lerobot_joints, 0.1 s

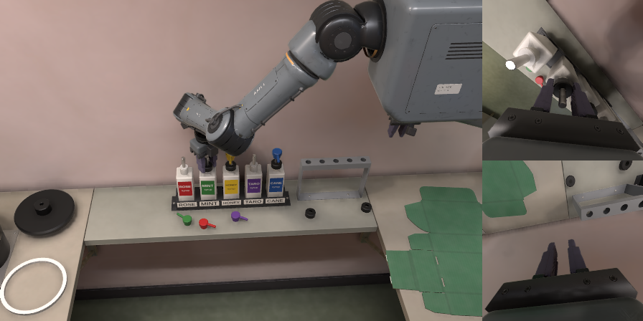R joints -5 26 -51 117 6 -85 49, 304 -82 303, 26 1 -96, 0 100 1, 24. L joints -9 40 8 70 -63 -43 -93, 300 536 190, 0 0 -100, 58 -82 0, 35. Torso joints 764. Base. Camera -850 507 1336, 71 -5 -70, -7 -100 1
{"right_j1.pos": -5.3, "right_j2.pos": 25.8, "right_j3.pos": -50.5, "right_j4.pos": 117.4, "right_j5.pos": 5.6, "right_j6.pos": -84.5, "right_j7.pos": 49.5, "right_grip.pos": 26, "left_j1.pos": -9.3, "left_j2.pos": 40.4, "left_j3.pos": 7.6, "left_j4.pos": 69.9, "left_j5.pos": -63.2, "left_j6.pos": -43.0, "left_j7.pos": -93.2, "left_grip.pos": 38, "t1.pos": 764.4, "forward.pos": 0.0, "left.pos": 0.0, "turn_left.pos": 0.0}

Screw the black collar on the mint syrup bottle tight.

{"right_j1.pos": -5.3, "right_j2.pos": 25.8, "right_j3.pos": -50.6, "right_j4.pos": 117.4, "right_j5.pos": 5.7, "right_j6.pos": -84.5, "right_j7.pos": 49.5, "right_grip.pos": 26, "left_j1.pos": -9.0, "left_j2.pos": 40.4, "left_j3.pos": 7.4, "left_j4.pos": 69.8, "left_j5.pos": -63.4, "left_j6.pos": -43.3, "left_j7.pos": -93.2, "left_grip.pos": 53, "t1.pos": 764.4, "forward.pos": 0.0, "left.pos": 0.2, "turn_left.pos": 0.0}
